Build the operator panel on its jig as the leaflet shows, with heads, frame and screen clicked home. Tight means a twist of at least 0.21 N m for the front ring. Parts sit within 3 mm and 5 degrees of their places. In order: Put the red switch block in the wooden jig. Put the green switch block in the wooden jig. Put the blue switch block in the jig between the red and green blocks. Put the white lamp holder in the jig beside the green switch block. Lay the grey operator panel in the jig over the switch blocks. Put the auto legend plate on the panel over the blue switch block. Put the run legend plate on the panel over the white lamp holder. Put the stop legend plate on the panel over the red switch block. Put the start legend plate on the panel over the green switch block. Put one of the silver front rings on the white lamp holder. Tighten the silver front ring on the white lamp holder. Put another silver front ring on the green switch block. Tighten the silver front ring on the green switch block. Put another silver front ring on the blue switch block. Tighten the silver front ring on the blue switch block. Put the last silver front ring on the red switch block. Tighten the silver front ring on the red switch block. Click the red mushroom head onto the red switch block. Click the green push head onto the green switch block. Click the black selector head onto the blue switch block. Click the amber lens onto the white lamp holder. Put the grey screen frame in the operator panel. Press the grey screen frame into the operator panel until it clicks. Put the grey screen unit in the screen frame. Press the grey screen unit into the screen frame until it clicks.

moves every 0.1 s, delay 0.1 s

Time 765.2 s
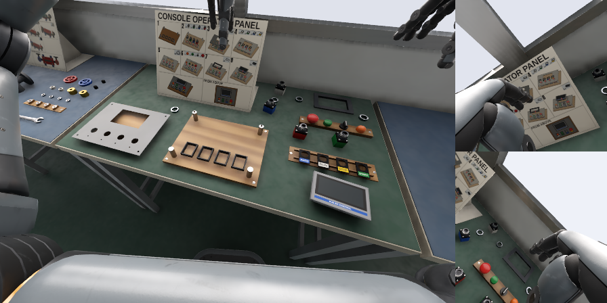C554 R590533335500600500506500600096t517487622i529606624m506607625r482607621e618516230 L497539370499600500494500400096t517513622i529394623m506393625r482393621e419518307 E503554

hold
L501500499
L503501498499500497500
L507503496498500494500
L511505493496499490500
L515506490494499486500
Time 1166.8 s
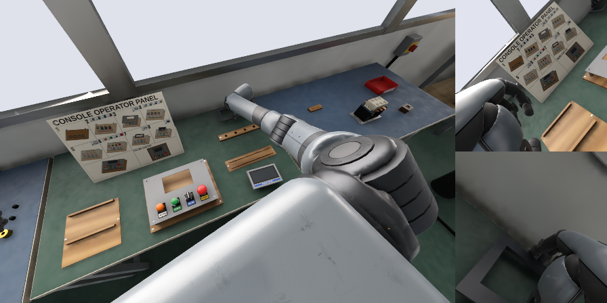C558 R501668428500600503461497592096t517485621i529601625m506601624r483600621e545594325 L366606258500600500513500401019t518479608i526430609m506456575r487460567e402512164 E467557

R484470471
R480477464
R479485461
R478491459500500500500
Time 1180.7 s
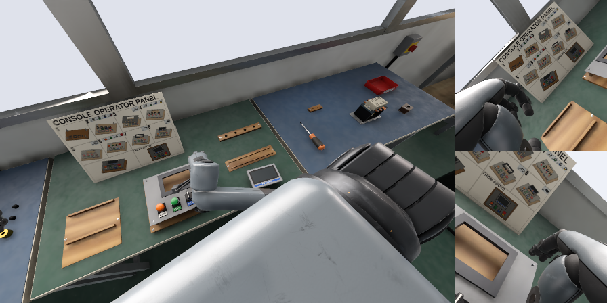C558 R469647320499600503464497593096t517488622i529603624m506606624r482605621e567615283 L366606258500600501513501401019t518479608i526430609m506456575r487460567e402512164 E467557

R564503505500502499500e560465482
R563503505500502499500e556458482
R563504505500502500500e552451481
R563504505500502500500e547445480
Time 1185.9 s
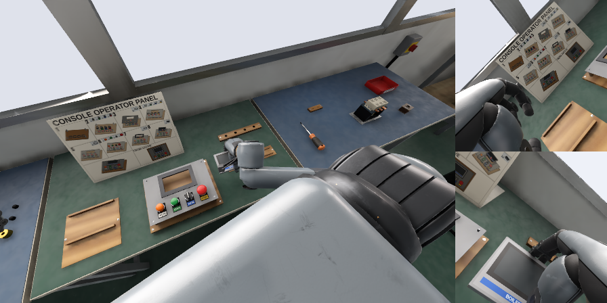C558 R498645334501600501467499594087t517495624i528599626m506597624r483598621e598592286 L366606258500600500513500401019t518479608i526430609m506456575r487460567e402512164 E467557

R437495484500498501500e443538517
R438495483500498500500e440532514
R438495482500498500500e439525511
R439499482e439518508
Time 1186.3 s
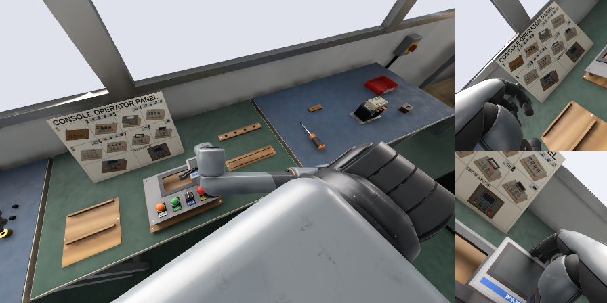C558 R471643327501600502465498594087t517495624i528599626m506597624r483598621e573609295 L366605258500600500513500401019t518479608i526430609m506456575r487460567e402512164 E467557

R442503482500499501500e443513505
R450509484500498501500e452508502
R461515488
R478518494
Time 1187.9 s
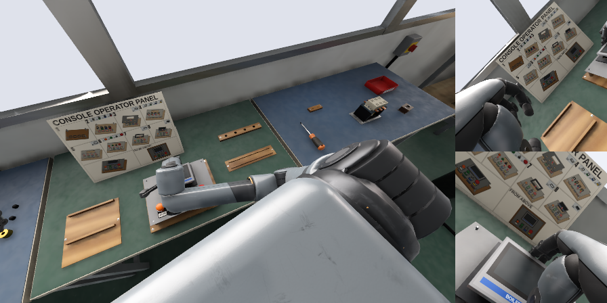C558 R444654318498600500462499592087t517495624i528599626m506597624r483598621e545616295 L366606258500600501513501401019t518479608i526430609m506456575r487460567e402512164 E467557

R500503500
hold
hold
hold
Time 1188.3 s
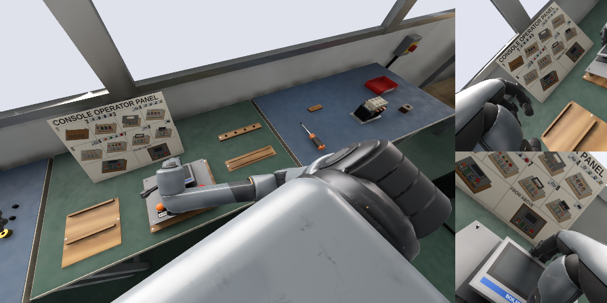C558 R444655318498600500462499592087t517495624i528599626m506597624r483598621e545616295 L366606258500600501513501401019t518479608i526430609m506456575r487460567e402512164 E467557

R500502499t500517502i500494501m500494500
R500505499501500500500t500526502i500489502m500491500r500496501
R500505500t500528501i500488502
R500504500i500488502m500490500
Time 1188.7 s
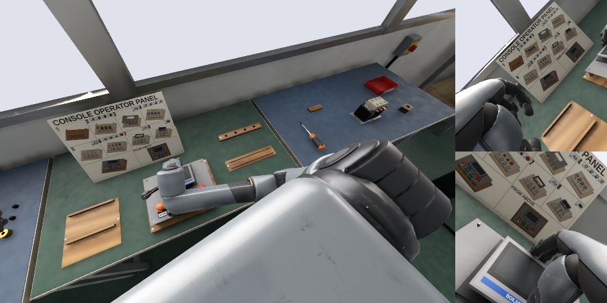C558 R444656318498600501462498592086t517496624i528599626m506598624r483598621e545616295 L366606258500600501513501401019t518479608i526430609m506456575r487460567e402512164 E467557

R500504500t501528501i500488502
R500504500t501521502i500491502m500492500r500497500
Rt500507501i500497501m500497500r500499500
Rt500499500i500501500m500501500r500501500
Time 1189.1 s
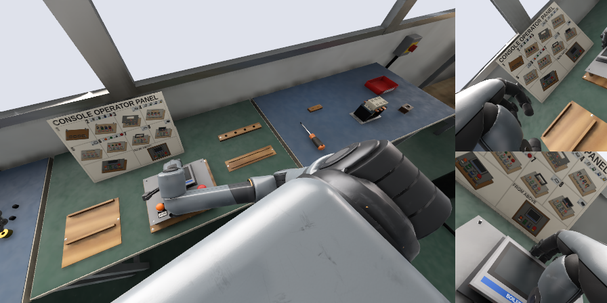C558 R443659318498600501462498592086t517496624i528599626m506598624r483598621e545616295 L366606258500600501513501401019t518479608i526430609m506456575r487460567e402512164 E467557

Rt500499500m500501500r500501500
Rt500499500i500501500m500502500r500502500
Rt500499500i500502499m500502500r500503500
Rt500497500i500504499m500504500r500504500
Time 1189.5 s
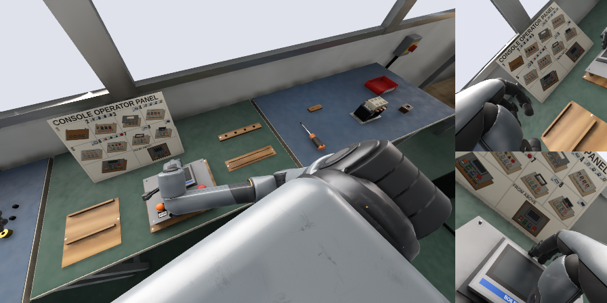C558 R443658318498600501462498592090t517494623i528600625m506600624r483600621e545616295 L366606258500600501513501401019t518479608i526430609m506456575r487460567e402512165 E467557

hold
hold
Rt500499500m500502500r500501500
Rt500499500
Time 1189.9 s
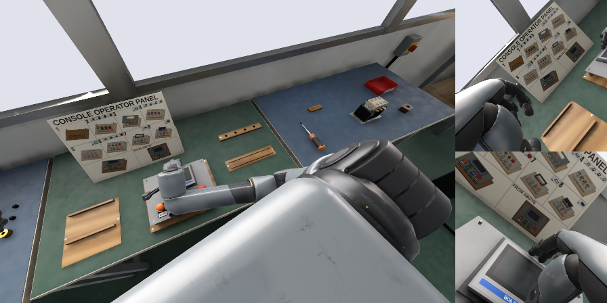C558 R443658318498600501462498592096t517491623i529603625m506603625r482603621e545616295 L366606258500600501513501401019t518479608i526430609m506456575r487460567e402512164 E467557

Rt500498500r500501500
hold
hold
hold
R501492500
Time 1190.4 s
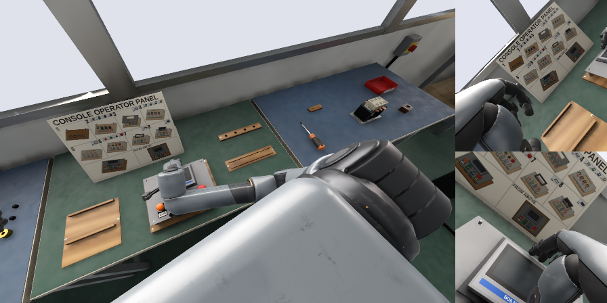C558 R443658318498600501462498592096t516489623i529603625m506605625r482605621e545616295 L366606258500600501513501401019t518479608i526430609m506456575r487460567e402512165 E467557

R501485499t500507501i500498500m500497500r500498500e499498504
R501489499500500499500t500512501i499492500m500492500r501493500
Rt500515501i499490500m500488500r501489500
Rt500507500i499492499m500488500r501489500
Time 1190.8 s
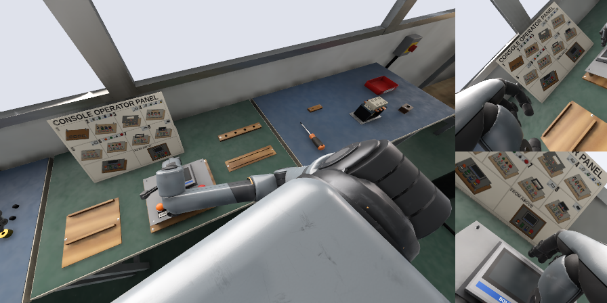C558 R444655318499600501462498592087t517496624i528598626m506601625r483602621e545616296 L366606258500600501513501401019t518479608i526430609m506456575r487460567e402512165 E467557

Rt500505500i500498499m500495500r501491500
Ri500497500m500496500r500496500
Rt500505500i500499500m500499500r500497500
R500502500t500511500i500495501m500498500
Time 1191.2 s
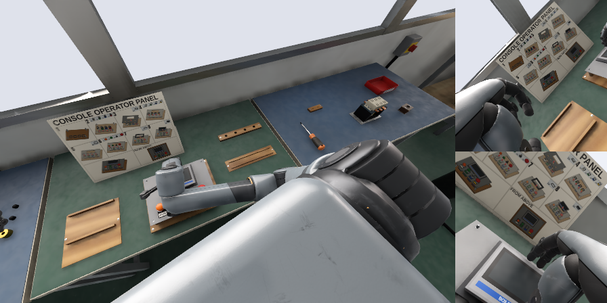C558 R444655318499600501462498592070t517505624i528591625m506591625r484590621e545616296 L366606258500600501513501401019t518479608i526430609m506456575r487460567e402512164 E467557

R500505500t500501500i500499500
R500506500t500496500i500499500
R500505500m500499500
R500505500
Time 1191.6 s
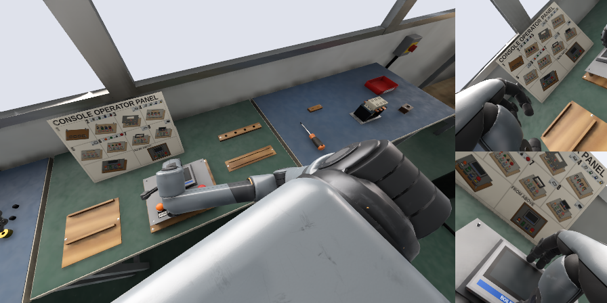C558 R444656318499600501462498592063t517509624i527588625m506589625r484588621e545616295 L366606258500600501513501401019t518479608i526430609m506456575r487460567e402512165 E467557

R501507499t500497500
R501509499t501497500
R501511499t501496500
R501513499
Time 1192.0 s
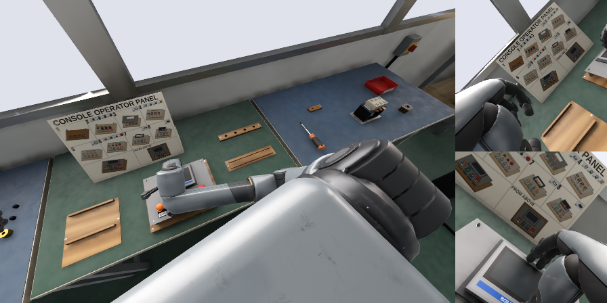C558 R443657318498600501462498592064t516507624i527588625m506588624r484588621e544616296 L366606258500600501513501401019t518479608i526430609m506456575r487460567e402512165 E467557

R502514499t501496500
R502514498
R502514498t502496500
hold
Rt502495500
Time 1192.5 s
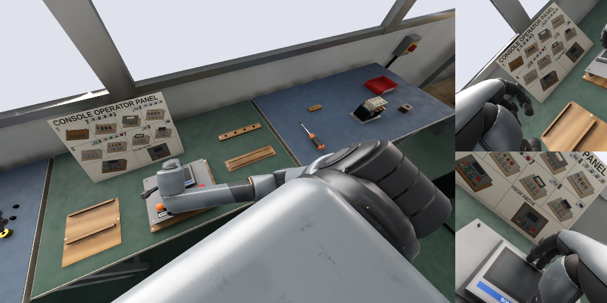C557 R443657319498600501462498592064t516507623i527588625m506588624r484588621e544616296 L366606258500600501513501401019t518479608i526430609m506456575r487460567e401512165 E467557

R502512498i500500499
R502502498t503495500
R502491498
R501480499t501498500
R500475500t499502500e498497505
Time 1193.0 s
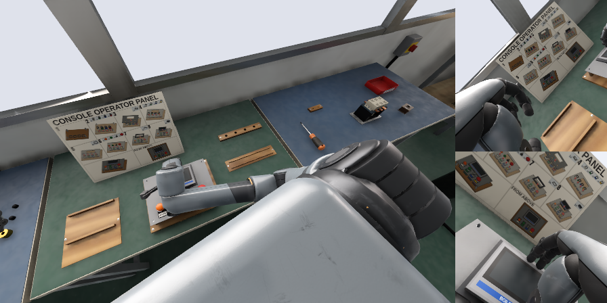C558 R444654318499600501462499592069t519502623i527587624m506588624r484588621e545616295 L366606258500600500513500401019t518479608i526430609m506456575r487460567e402512164 E467557

R500484499
R500495500t499502500i500500501
hold
hold
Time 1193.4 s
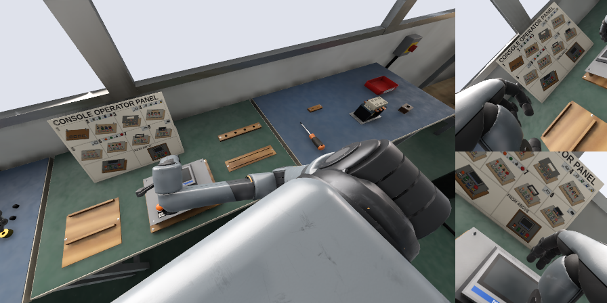C558 R444649318499600501462498592067t517504623i527588625m506588625r484588621e544616296 L366606258500600501513501401019t518479608i526430609m506456575r487460567e402512165 E467557

R506496506500499500500
R514492513500497500500
R522488521500495500500
R529484528500493500500
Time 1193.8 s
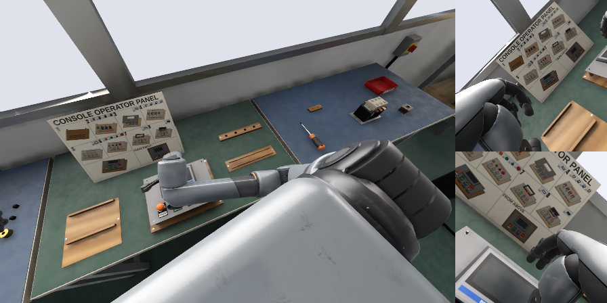C558 R448647322499600501459498591067t517505623i527588625m506588625r484588621e547615298 L366606258500600501513501401019t518479608i526430609m506456575r487460567e402512165 E467557

R535480534500492500500e540483516
R539477538499491500500e544478517
R542475537499490500500e546475513
R544475535500490500500e547471509
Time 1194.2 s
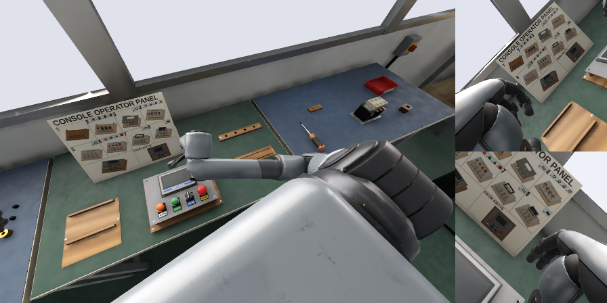C558 R463638337499600501447499585067t517505623i527588625m506588625r484588621e563608304 L366606258500600501513501401019t518479608i526430609m506456575r487460567e402512164 E467557

R546475532500491500500
R548475530499491500500
R549475526499490499500
R551475523500490499500
